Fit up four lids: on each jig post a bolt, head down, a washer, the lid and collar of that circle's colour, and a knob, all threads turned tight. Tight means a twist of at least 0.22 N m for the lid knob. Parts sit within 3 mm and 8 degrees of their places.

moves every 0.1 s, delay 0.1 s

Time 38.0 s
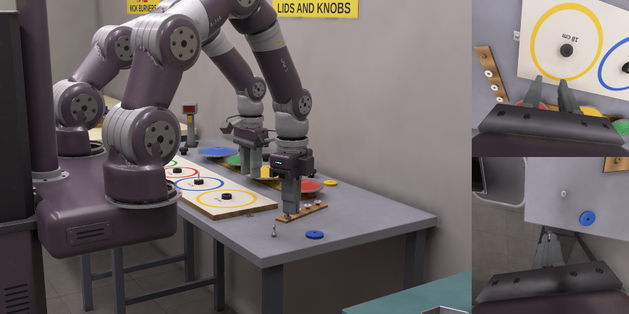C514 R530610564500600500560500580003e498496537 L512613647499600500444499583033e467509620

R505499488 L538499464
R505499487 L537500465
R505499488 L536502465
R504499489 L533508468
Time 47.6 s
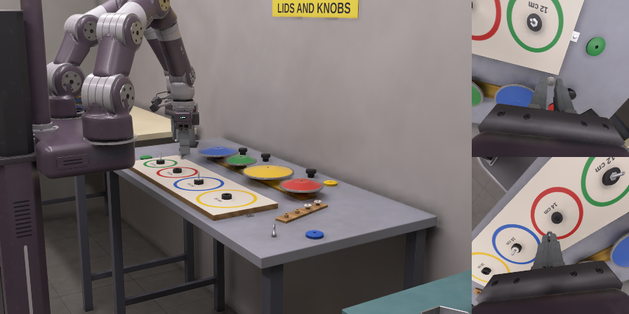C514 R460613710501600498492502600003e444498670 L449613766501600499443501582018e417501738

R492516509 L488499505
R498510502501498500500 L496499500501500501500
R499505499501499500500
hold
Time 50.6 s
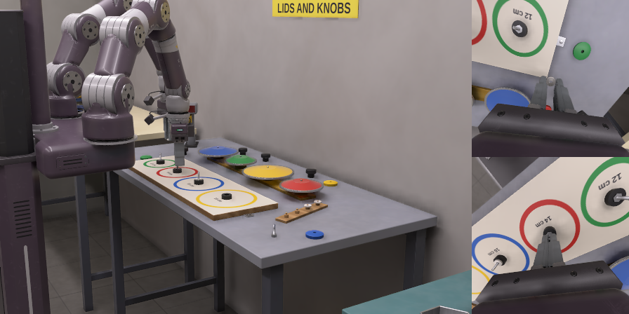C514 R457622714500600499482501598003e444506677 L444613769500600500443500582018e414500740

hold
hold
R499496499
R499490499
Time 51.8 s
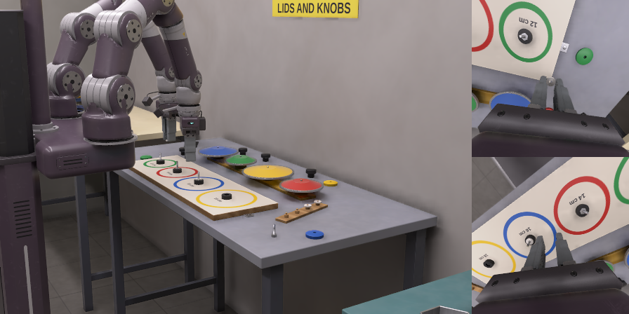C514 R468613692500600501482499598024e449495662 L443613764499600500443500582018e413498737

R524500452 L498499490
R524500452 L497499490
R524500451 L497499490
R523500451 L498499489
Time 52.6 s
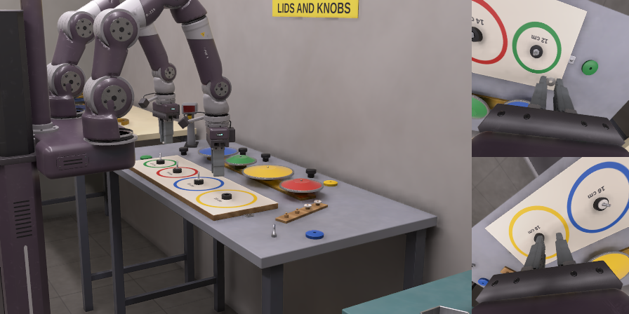C514 R489613651500600501482499598024e461492638 L442613755500600500443500582018e413496733

R524499451 L498500490
R524500451 L498499490
R524500452 L497499490
R524499452 L497499490499500500500
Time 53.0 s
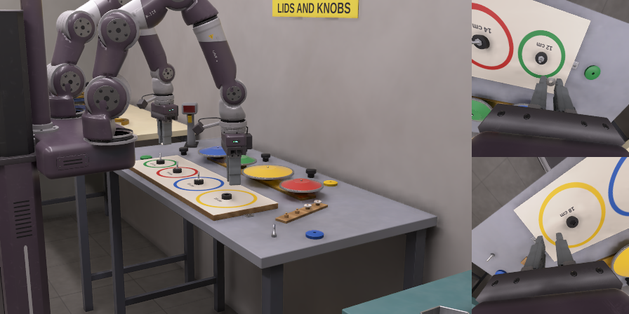C514 R500613630500600501482499598024e467494626 L441613751500600500443500582018e413495730

R524499452498499500500 L498499490
R524499451 L498499491
R524500451 L497500491
R523501452 L497500490
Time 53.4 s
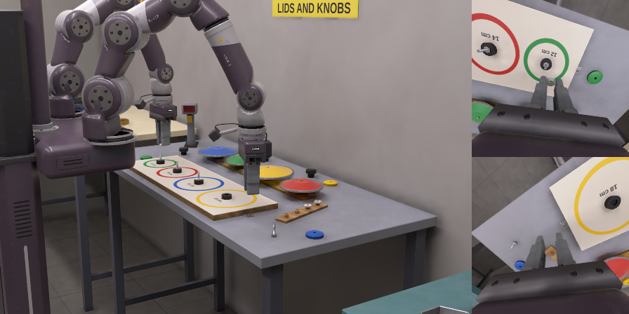C514 R511613610500600501482499598024e473497615 L440612747499600500443500582018e412494728

R523504455 L497501490
R521511458 L497504491
R516515467 L498506494
R509514482 L499506497
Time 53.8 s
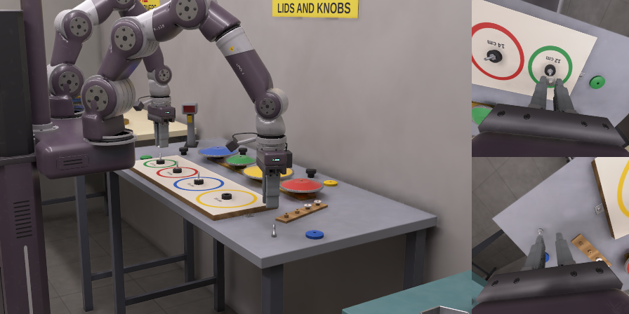C514 R522616590499600501481499598024e479505604 L440614742499600500443500582018e413494727

R503510493 L498504499
R500506498 L498502500
hold
R499500500 L499500500
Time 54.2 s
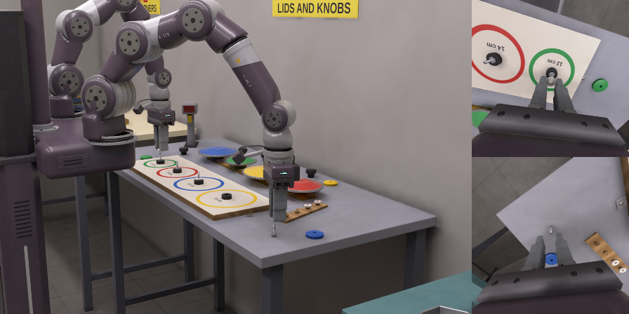C514 R524621585500600500481500598024e482510601 L439616741499600499443500582018e414495727

hold
hold
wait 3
R499499501 L498500502
R498498502
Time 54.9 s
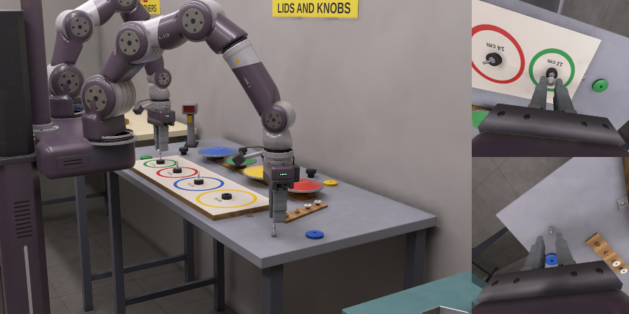C514 R524621585500600500481500598024e482510601 L439616741499600499443500582018e414495727

hold
hold
hold
hold
R499499500
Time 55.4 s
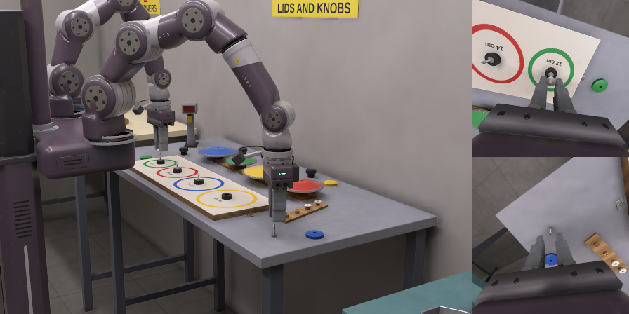C514 R524621586500600500481500598024e482509601 L439616742499600499443500582018e414495727

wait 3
L499500500
L499502501
L499504501
L499504501
L499504500
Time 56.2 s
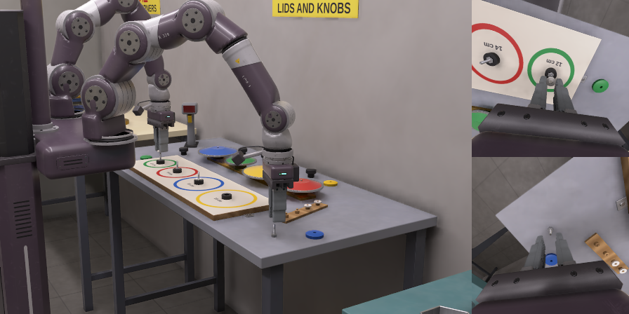C514 R524621586500600500481500598024e482509601 L439617742499600499443500582018e415496728

L499504500
L499504500
L499504500
L499504501
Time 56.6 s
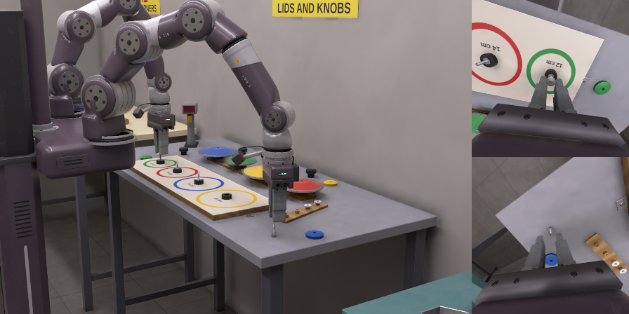C514 R524621585500600500481500598024e482509601 L439619742499600499443500582018e416498728

L499504501
L499505500
L499505500
L499504500
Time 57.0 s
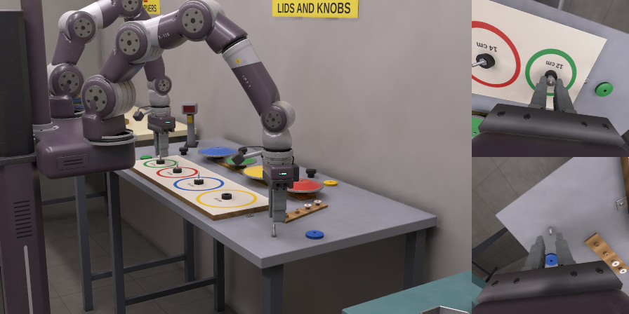C514 R524621586500600500481500598024e482509601 L439621742499600499443500582018e417499729

L498504500
L498504500
hold
hold
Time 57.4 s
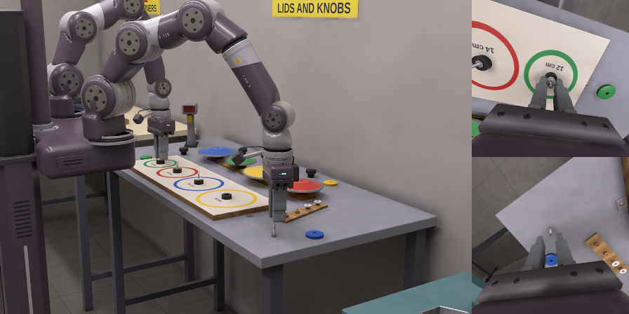C514 R524621586500600500481500598024e482509601 L439623742499600499443500582018e418501730

R500505501
R500511501500499500500
R500513501
R499511501
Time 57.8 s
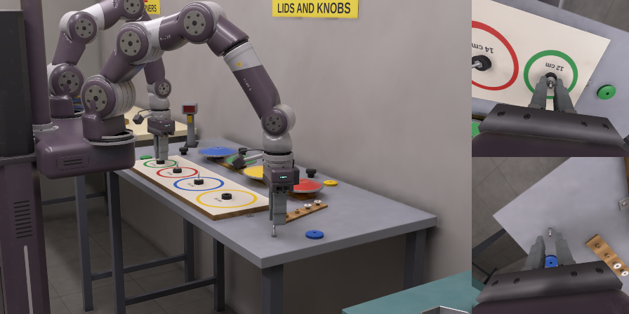C514 R524623586500600500481500598024e483511601 L439624742499600499443500582018e418501730

R498507501
R498503500
hold
hold
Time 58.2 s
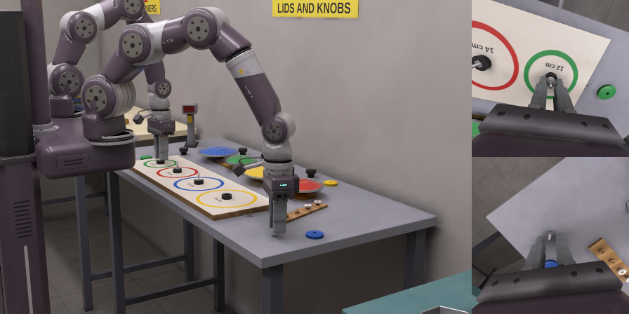C514 R524627586500600500481500598024e484514600 L439624742499600499443500582018e418501730

R499499500500500500476 L499499500501500500515
hold
hold
hold
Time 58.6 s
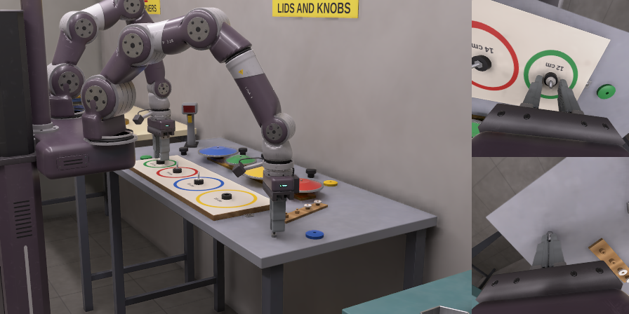C514 R524627586500600500481500598003e485514600 L439623742499600500443499582033e418501729

L499499501
R499498501 L499495501
R499497501 L499490500
R499496500 L499485500
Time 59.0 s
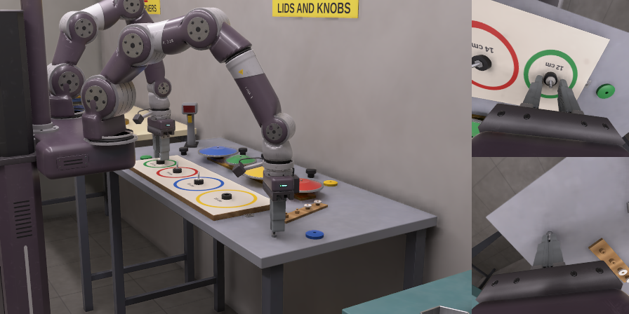C514 R524627586500600500481500598003e485514600 L439623742499600500443499582033e418500729

R499493500 L499483500
R498481503 L499489500
R495469508 L499496500
R490464519 L499498501
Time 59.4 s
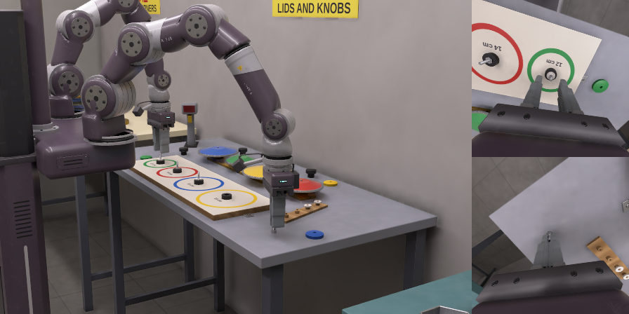C514 R524623586500600500481500598003e483511601 L439617742499600500443499582033e415496727

R485467531 L499497501
R481478541501499500500 L499497500
R478490546 L498497500
R477496548501499500500 L499496500
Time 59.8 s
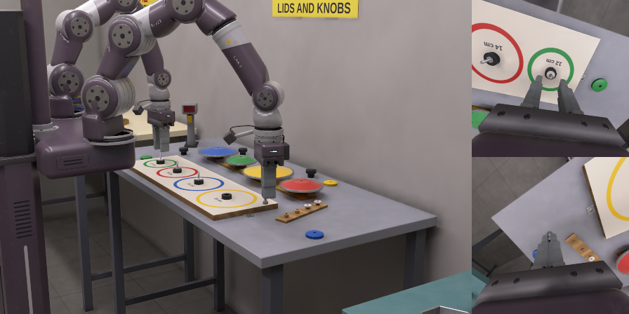C514 R518610599501600499480501598003e475499610 L439616742499600500443499582033e414495727

R477499549 L499496500
R477500549501499501500 L499496500
R477499549501498501500 L499496500
R476500550 L499496500
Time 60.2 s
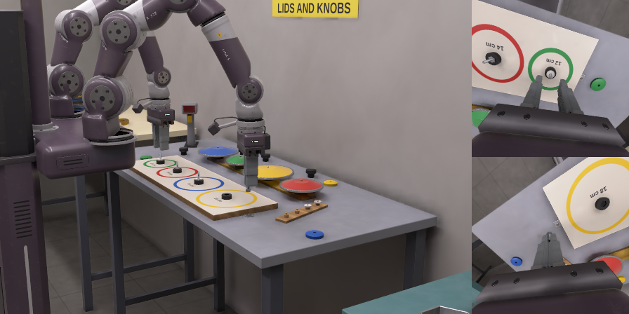C514 R509610619501600499479501598003e469494621 L439614742499600500443499582033e413494726

R477503549 L499496500
R479510544 L499497500
R482516538501499500500 L500497500
R488518524
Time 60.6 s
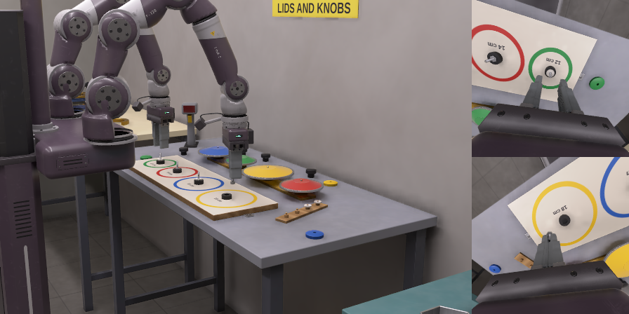C514 R499612640500600499478501597003e465493633 L439613742499600500443499582033e412493726

R494515510
R497510503
R499504501
R499501500
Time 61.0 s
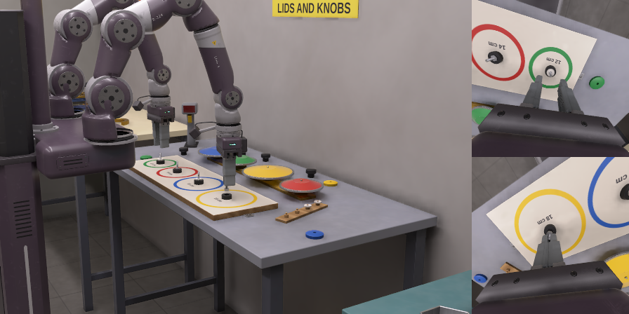C514 R496618647500600500477500597003e468497637 L439613742499600500443499582033e412493726

L499499500
hold
hold
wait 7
R500501500
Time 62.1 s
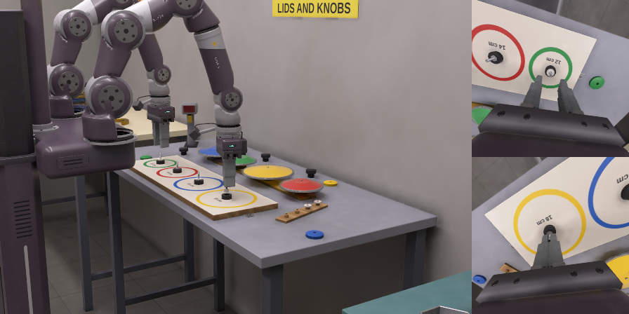C514 R496619647500600500477500597003e468497638 L439613742499600500443499582033e412493726

R499503500
R499503500
R500503500
R500504500
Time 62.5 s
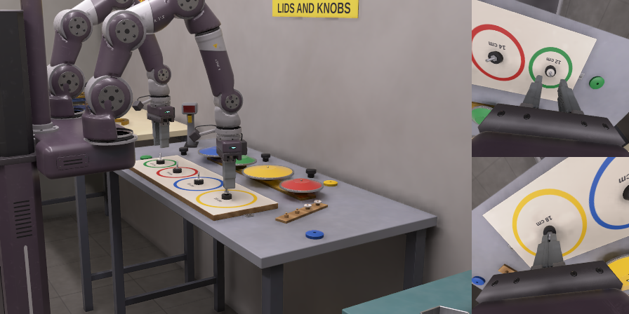C514 R496620647500600500477500597003e469498638 L439613742499600500443499582033e412493726

R499504499
hold
hold
hold
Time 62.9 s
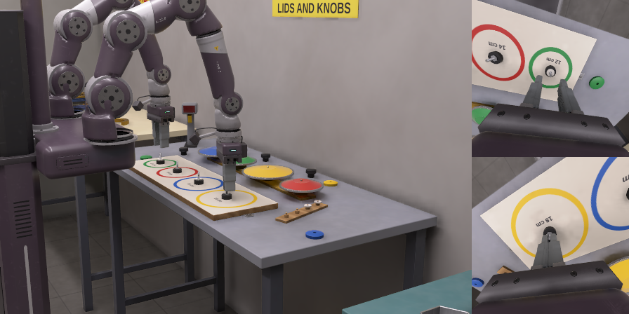C514 R496622647500600500477500597003e470499638 L439613742499600500443499582033e412493726

R499499500500500500516
hold
hold
hold
R499496500
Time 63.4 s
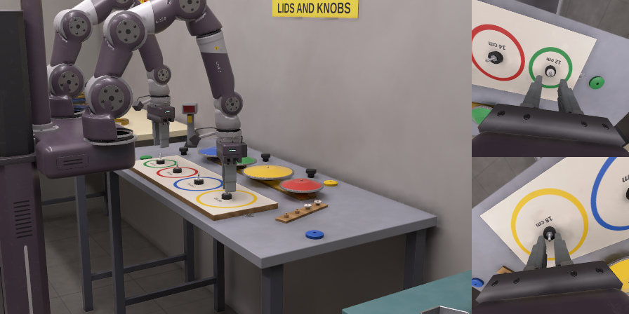C514 R496622647500600500477500597019e470499638 L439613742499600500443499582033e412493726

R499490500
R505484498500499500515
R516480494500498500500
R529482490500496500500
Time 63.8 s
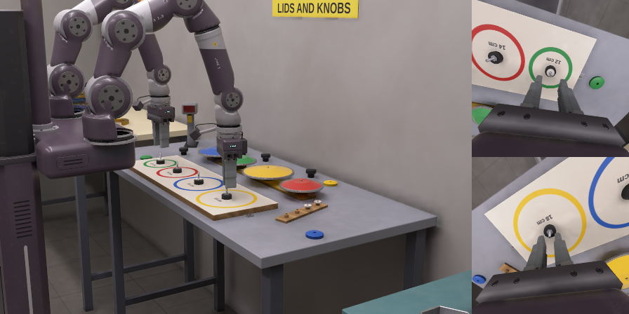C514 R497618646500600500476500597025e468497637 L439613742499600500443499582033e412493726

R541489486500494500500
R548495483500493500500
R551498482500493500500
R551499482500493500500
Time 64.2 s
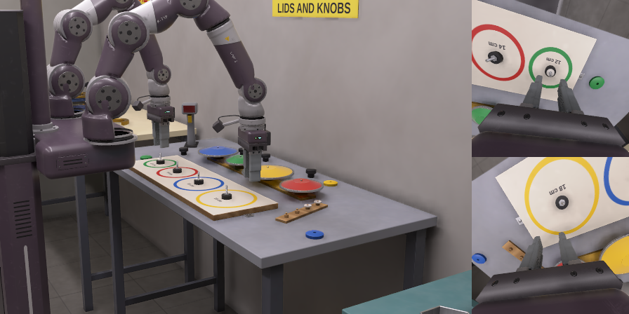C514 R514613641500600500468500595034e474498633 L439613742499600500443499582033e412493726

R551500482499493499500
R549504483499493499500
R545510485500494499500
R536515488500495498500
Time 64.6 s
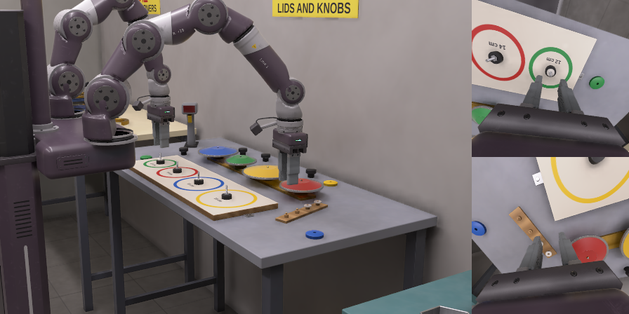C514 R536613634499600500458499591034e486509628 L439613742499600500443499582033e412493726

R521515493
R508512497
R501507500
hold
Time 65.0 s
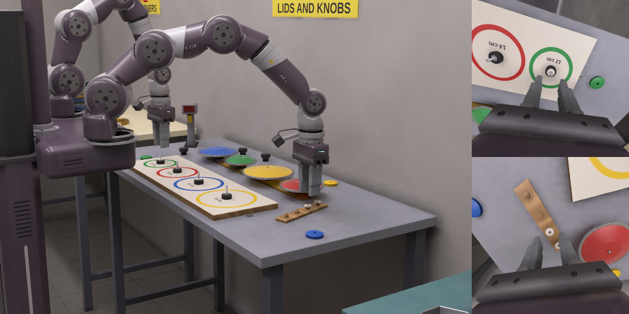C514 R547620630500600500454500589034e493518627 L439613742499600500443499582033e412493726

R499500500
hold
hold
hold
R499505501500499500500
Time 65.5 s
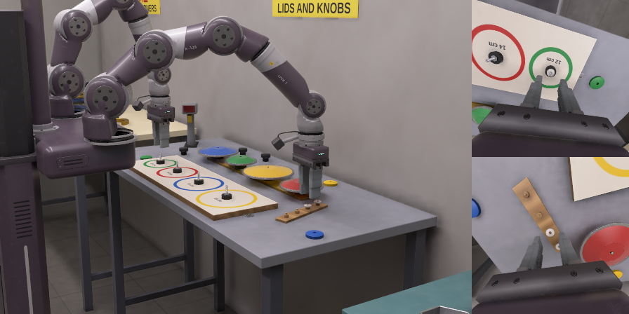C514 R547621630500600500454500589034e493519627 L439613742499600500443499582033e412493726

R499512501
R499514500500499500500
R499512500
R499507500
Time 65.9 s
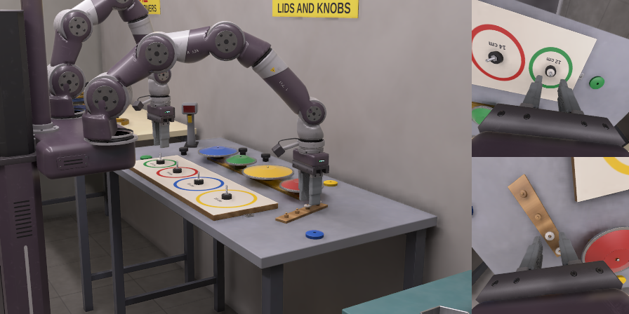C514 R547626630500600500453500588034e494522627 L439613742499600500443499582033e412493726

R499502500
R499500500
hold
R499499500500500500479
hold
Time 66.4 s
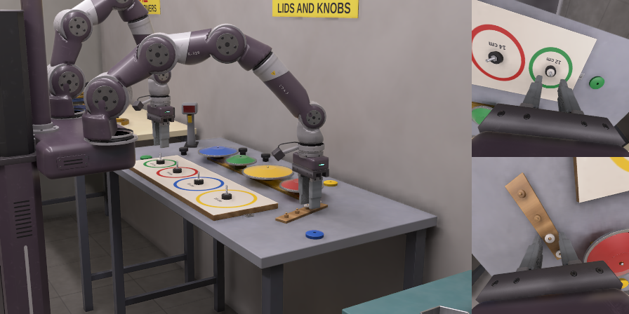C514 R547628630500600500453500588034e495524627 L439613742499600500443499582033e412493726

hold
hold
R499498500
R499493500500500500494
R498485501
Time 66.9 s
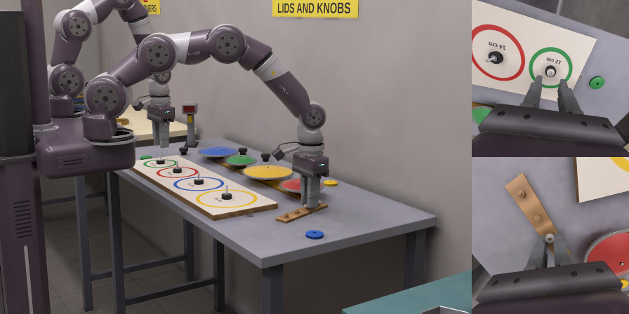C514 R547628630500600500453500588018e495524627 L439613742499600500443499582033e412493726

R494476502
R487471504
R474473508
R462478512
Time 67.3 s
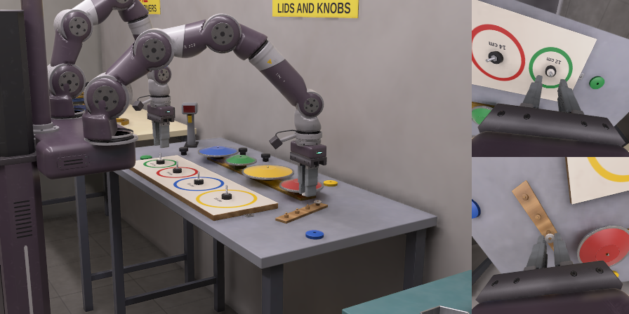C514 R545619631500600500453500588018e491516627 L439613742499600500443499582033e412493726

R455487515
R452495516
R451499516
R451500516
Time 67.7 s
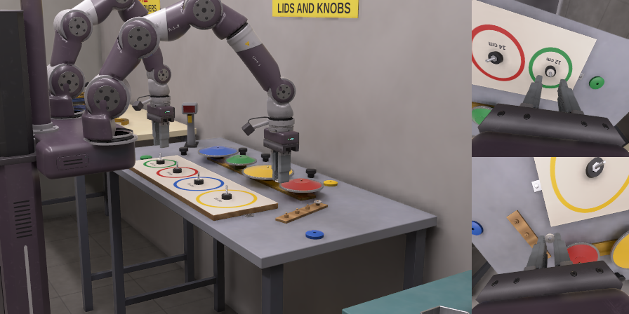C514 R527613637501600500453500588018e480503630 L439613742499600500443499582033e412493726

R451500516
R452501516
R457504514500499501500
R465506511
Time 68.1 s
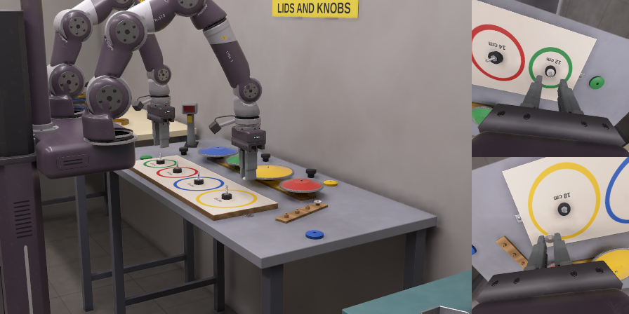C514 R506613644501600500453501588018e469496634 L439613742499600500443499582033e412493726

R478506507
R489505504
R495504501
R498502500
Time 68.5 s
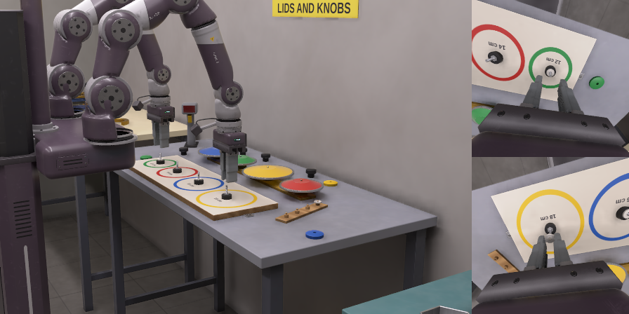C514 R495616647500600500452500588018e466495637 L439613742499600500443499582033e412493726

hold
hold
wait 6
R499501499
R499503499500499500500
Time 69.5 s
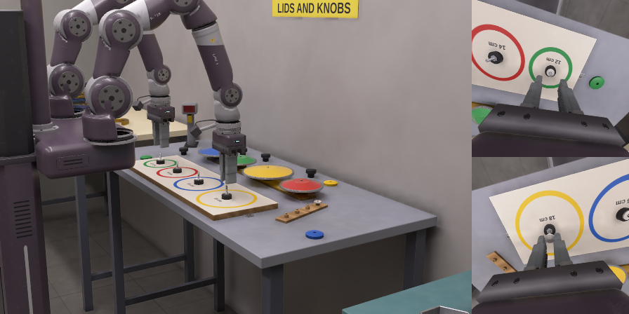C514 R495616647500600500452500588018e466496637 L439613742499600500443499582033e412493726

R499504499
R499504500
R499504500
R499504500
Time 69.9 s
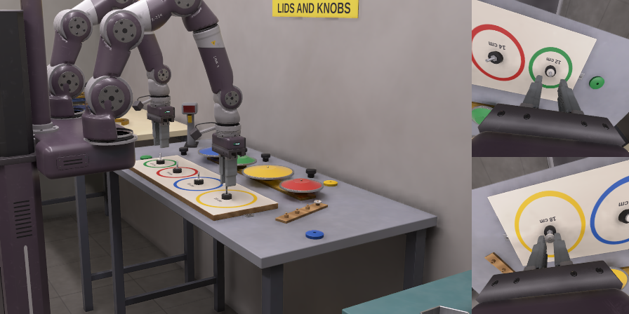C514 R495618647499600500451500587018e468497637 L439613742499600500443499582033e412493726

R499505500
R500505500
R500504499
R499504499
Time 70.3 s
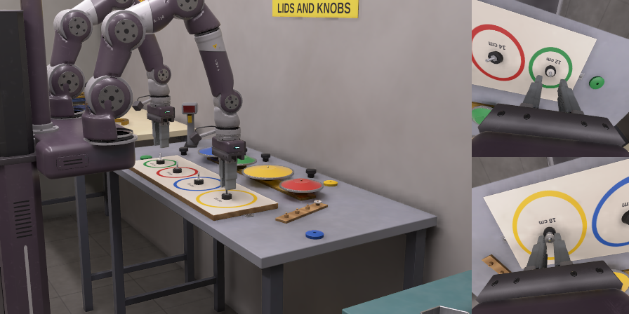C514 R495621647499600500451500587018e469499638 L439613742499600500443499582033e412493726

R499504500
R499504500
R499504500
R499504500
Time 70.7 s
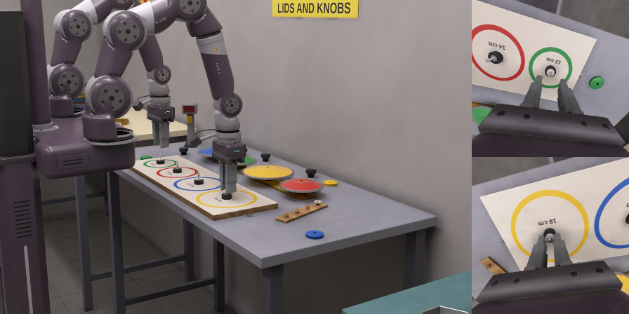C514 R495623647500600500451500587018e470500638 L439613742499600500443499582033e412493726

hold
hold
hold
R500500499500500499515
hold
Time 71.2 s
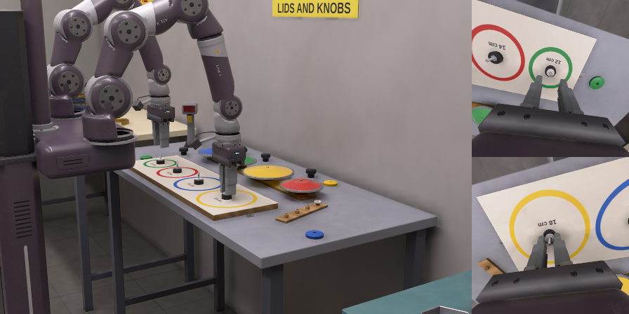C514 R495624647500600500451500587018e471501639 L439613742499600500443499582033e412493726

R499499500
hold
R499497500
R499493500
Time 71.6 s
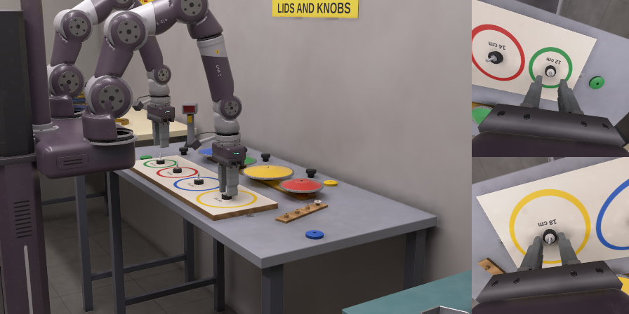C514 R495624647500600500451500587033e471501639 L439613742499600500443499582033e412493726

R499488499
R499483499
R505481499
R516481497
